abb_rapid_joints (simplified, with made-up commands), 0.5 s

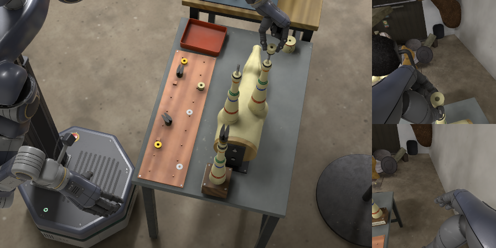R joints 100 42 -48 132 67 -100 41, 351 -337 442, 25 43 -87, 87 -50 0, 96, tips 15 -12 123, 21 106 124, 4 106 125, -13 107 122, -28 104 102. L joints 28 81 -45 55 64 -74 30, 708 185 514, 5 -50 -87, -100 -10 0, 11, tips 16 -28 124, 16 -62 126, 7 -45 62, -10 -43 56, -22 -42 51. Torso joints 679. Base. Camera 685 -826 1847, -11 46 -88, 97 25 1
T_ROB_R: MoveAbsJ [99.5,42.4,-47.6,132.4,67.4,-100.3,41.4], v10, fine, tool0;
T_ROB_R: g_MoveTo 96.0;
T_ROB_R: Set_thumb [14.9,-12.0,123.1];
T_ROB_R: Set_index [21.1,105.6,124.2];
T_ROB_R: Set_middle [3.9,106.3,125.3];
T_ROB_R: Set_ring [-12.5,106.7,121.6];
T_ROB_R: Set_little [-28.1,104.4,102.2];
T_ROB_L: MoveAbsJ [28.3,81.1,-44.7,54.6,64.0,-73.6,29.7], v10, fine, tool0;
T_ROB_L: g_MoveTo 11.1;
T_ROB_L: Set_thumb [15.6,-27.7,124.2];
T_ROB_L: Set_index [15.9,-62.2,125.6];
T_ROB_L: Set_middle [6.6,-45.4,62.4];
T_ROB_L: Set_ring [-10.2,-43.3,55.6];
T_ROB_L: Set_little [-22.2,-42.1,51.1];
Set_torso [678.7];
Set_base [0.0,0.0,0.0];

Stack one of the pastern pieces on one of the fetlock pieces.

T_ROB_L: MoveAbsJ [28.7,79.5,-44.8,55.2,63.7,-73.2,29.6], v30, fine, tool0;
T_ROB_L: g_MoveTo 0.0;
T_ROB_L: Set_thumb [16.5,-42.2,120.2];
T_ROB_L: Set_index [17.8,-48.0,121.3];
T_ROB_L: Set_middle [6.6,-44.6,63.2];
T_ROB_L: Set_ring [-10.4,-43.6,55.3];
T_ROB_L: Set_little [-21.8,-42.1,51.2];
